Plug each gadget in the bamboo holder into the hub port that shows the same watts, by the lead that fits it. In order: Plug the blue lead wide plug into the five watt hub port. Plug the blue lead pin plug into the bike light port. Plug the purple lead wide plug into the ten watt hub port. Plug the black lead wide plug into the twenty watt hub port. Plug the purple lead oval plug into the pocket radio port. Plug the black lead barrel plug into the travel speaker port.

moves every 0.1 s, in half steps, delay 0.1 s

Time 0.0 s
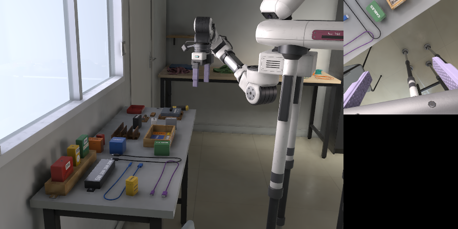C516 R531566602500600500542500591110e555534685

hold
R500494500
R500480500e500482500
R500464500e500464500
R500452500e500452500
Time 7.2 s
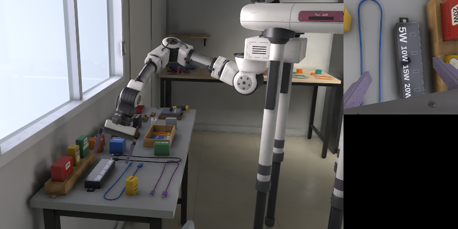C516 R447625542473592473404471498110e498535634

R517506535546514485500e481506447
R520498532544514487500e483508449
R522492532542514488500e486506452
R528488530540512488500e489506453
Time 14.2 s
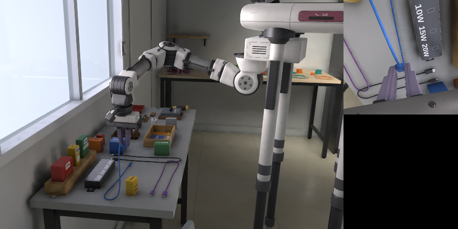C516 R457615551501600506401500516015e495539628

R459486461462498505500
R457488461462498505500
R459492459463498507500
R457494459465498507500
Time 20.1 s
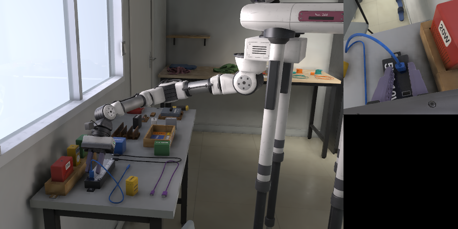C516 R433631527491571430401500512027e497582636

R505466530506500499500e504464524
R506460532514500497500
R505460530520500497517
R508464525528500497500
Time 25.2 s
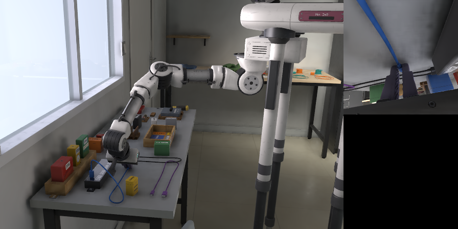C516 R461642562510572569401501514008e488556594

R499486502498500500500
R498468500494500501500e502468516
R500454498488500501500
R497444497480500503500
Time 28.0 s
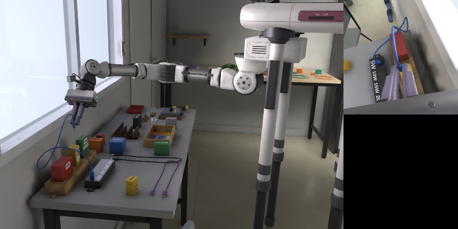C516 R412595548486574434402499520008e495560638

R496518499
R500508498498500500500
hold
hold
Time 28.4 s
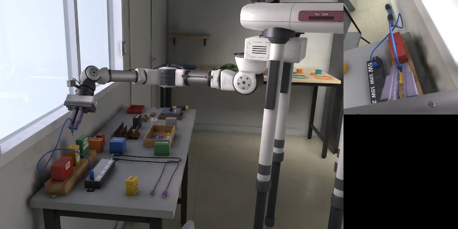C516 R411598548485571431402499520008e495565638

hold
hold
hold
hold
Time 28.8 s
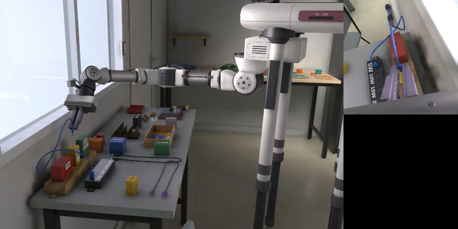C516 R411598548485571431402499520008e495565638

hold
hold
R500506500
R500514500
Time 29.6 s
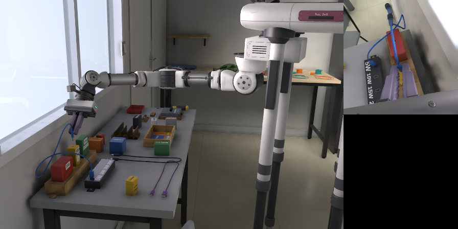C516 R411604548485571431402499520008e495567638

hold
hold
R500500500
hold
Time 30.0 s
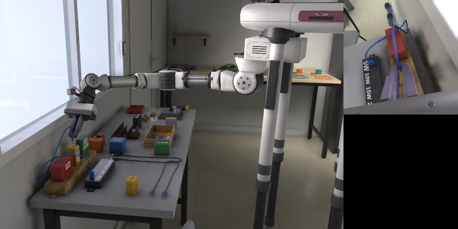C516 R411606547485571431402499520008e495569638

hold
hold
hold
hold
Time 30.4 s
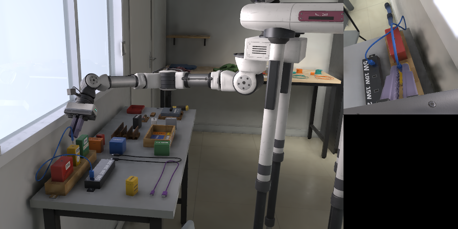C516 R411606547485571431402499520008e495569638

R500504500
R500508498
R500512498
R500512500
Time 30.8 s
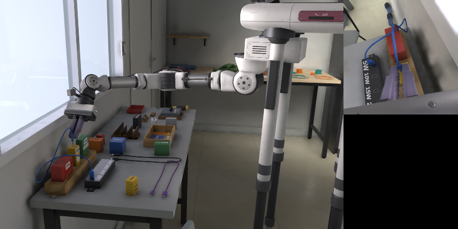C516 R411607547485571431402499520008e495569638

R500512500
R500510500
R500510500
R500510500
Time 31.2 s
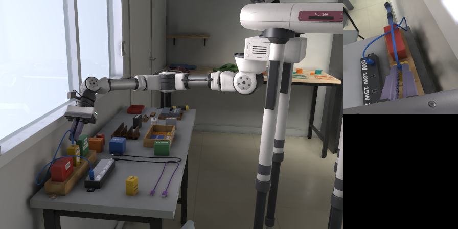C516 R411609547485571431402499520008e495571637

R500512500
R500514500
R500516500
R500518500
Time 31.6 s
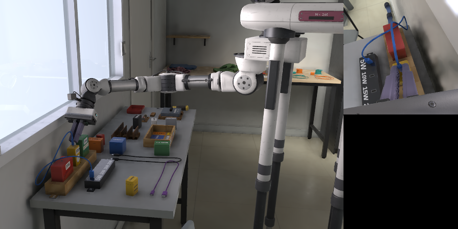C516 R411611547485570431402498520008e496572638

R500520500
R500522500
R500522500
R500524500
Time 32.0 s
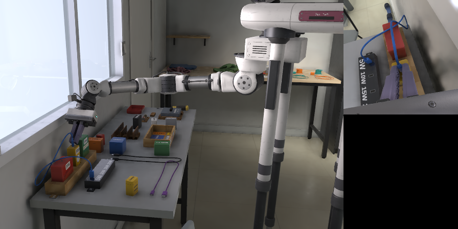C516 R411612547484570430402498520008e496573638

hold
hold
R502514500
R502504500505500497512e498484499
R502502500
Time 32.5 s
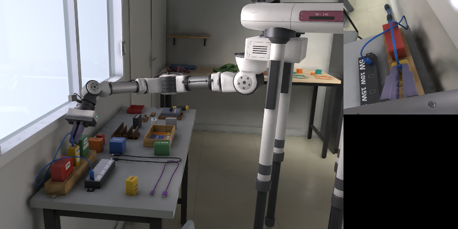C516 R411612547484569430402498520008e496574638

hold
hold
hold
hold
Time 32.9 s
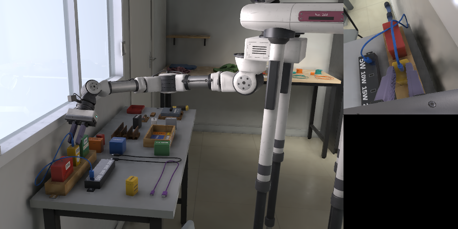C516 R411612547485571431402499520020e496572638

R501494506
R503486514
R506474523500498500500
R509464529502494500500
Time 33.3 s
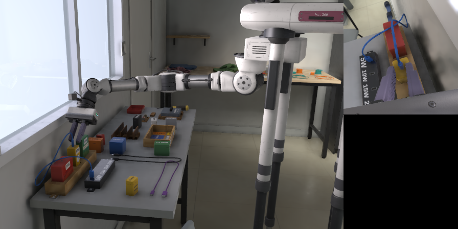C516 R411610549485571431402499520020e496571639

R512458526506488499500
R517458519510482498500
R524466504512474499500
R528470495514470499500e488464474
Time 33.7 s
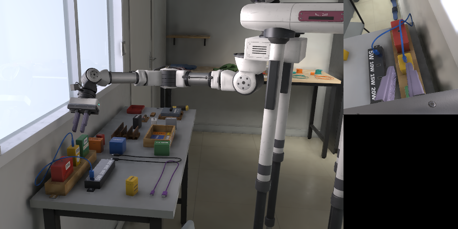C516 R414602554492574433401499510020e496567640

R533478490516466500500e484464469
R536482487518466500524e488466468
R540488486516466500500
R539492484517466502500
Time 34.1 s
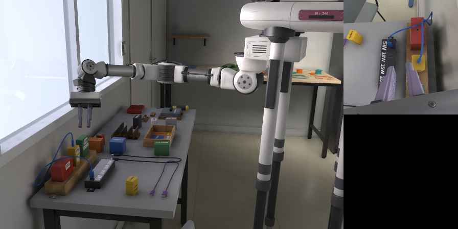C516 R422597552507582443401499486020e494560635

R539496484517466504500
R539496484517466504500
R540496486516466504500
R538498487516466506500e497476480
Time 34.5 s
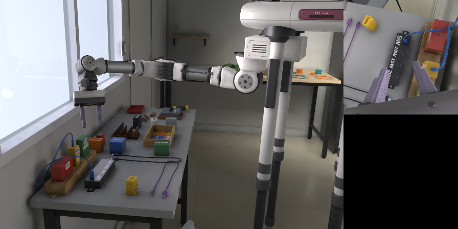C516 R430597549517588456408499462044e492556629

R538500487516466508500
R537500485515466509500
R537500485515466509500
R537502485515466509500
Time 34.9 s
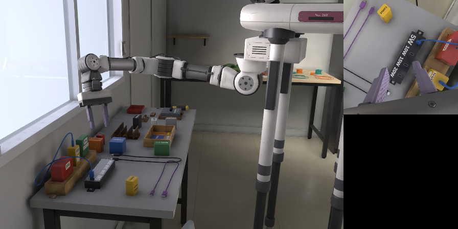C516 R438597546520593470420499441044e491552626

R537502485513464509500
R535504485511464512500e500484492
R535506485511466512500e500482492
R535506483512466514500e500482490
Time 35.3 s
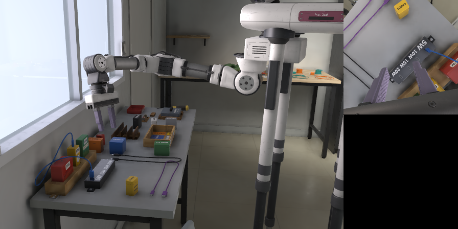C516 R446597543518597484437499422044e491549623

R535506483510466514500e500484492
R533506482510464514500
R533508484508464515500
R533508482506466515500
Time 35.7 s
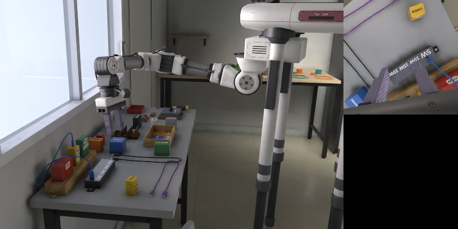C516 R453599539511599495459500409044e491546621

R533508484506466515500
R533508482506466515500
R532508480504466516500e501488498
R532510480502466516500e502488501
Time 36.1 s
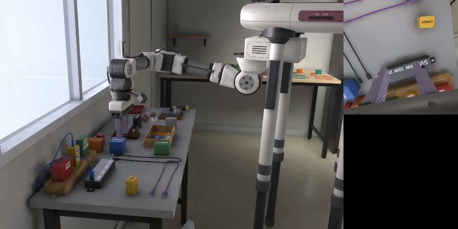C516 R460601535500600500483500401044e491545621

R532510480502466516500e502490501
R530510480500466516500e503492503
R530510478498464517500
R530512480498464517500
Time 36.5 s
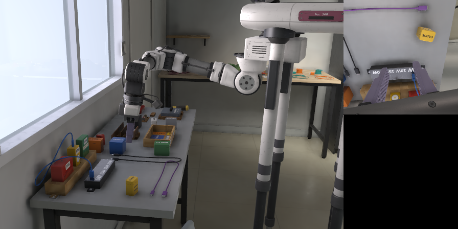C516 R467603531487599499508500400044e492542621

R532514478498466515500
R532514478498466515500
R532514478496466516500
R532516478494466516500
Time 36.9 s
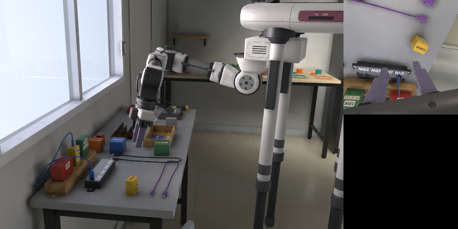C516 R473605527477597492533500405044e492543622

R532518478493466514500e501506512
R531518476491466515500e501508512
R531518476491466515500e501510512
R532520478491464513500e501516512
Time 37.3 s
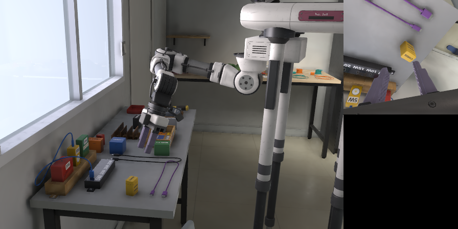C516 R480609522469593480555500416044e492544624

R532522478489464513500
R532522478489466513500
R530524478488466511500
R528526479488466509500
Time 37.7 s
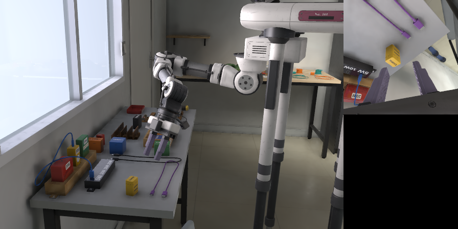C516 R487613517467588465574501432044e492548626

R528528479486464510500
R528530481485464508500
R525530484485466508500
R525532484485466506500
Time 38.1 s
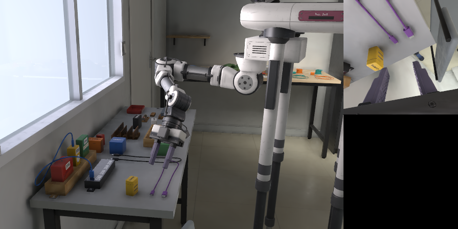C516 R492619513473581449588500453044e493555631

R521536487485466506500
R518538489485468506500
R511538493486472503500
R507534494490478502500
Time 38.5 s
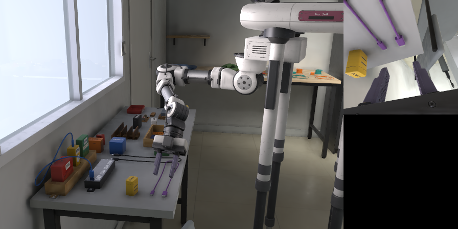C516 R497626511483574435597500475044e494563636

R503526497494486501500
R502516500
R502508500498498500500
hold
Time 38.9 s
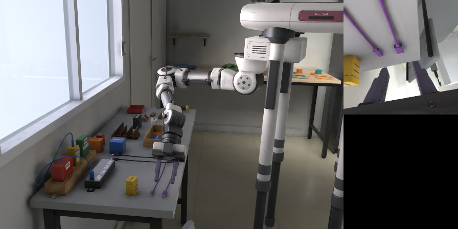C516 R497631510488571431599501483044e495566638

hold
hold
R500508500500500498484
R502516500
R504528499498500499500
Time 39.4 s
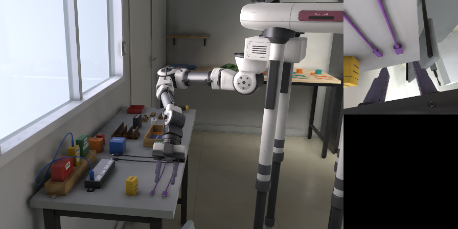C516 R497631510488571430599500484044e496567638

R503534497
R501534498498500500500
R500528498
R500520500
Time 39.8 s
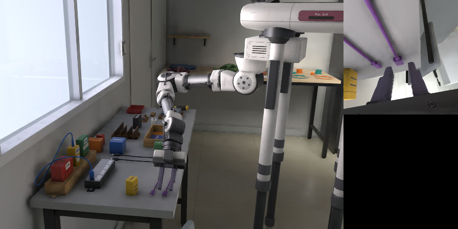C516 R498638509489570429599499484028e496573638

R500512502
hold
hold
R500502500500500500473
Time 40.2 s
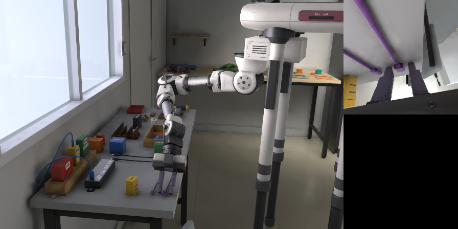C516 R498640509489569429599500484028e497575638

hold
hold
hold
hold
